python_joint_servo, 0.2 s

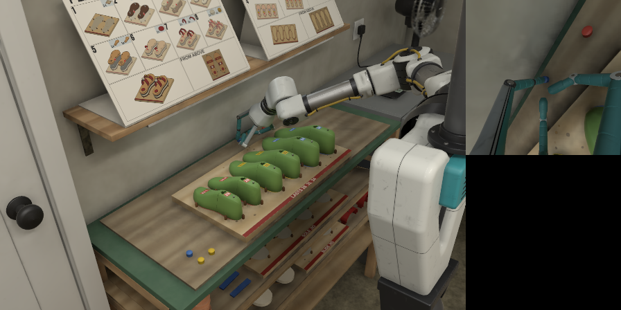R joints 80 58 -101 94 44 -41 -120, 770 -375 21, 64 0 -77, -77 -1 -64, 10, tips 0 -2 200, 14 8 146, -14 8 146. Torso joints 318. Base. Camera -147 606 785, 59 -61 -53, -74 -67 -5
arm.servo_j([1.393, 1.021, -1.759, 1.635, 0.764, -0.712, -2.103])
arm.gripper.move(0.010)
arm.move_thumb(0.000, -0.002, 0.200)
arm.move_index(0.014, 0.008, 0.146)
arm.move_middle(-0.014, 0.008, 0.146)
torso.move(0.318)
base.move(0.000, 0.000, 0.000)

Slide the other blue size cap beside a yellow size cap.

arm.servo_j([1.376, 0.962, -1.746, 1.662, 0.704, -0.776, -2.018])
arm.gripper.move(0.009)
arm.move_thumb(0.000, 0.002, 0.199)
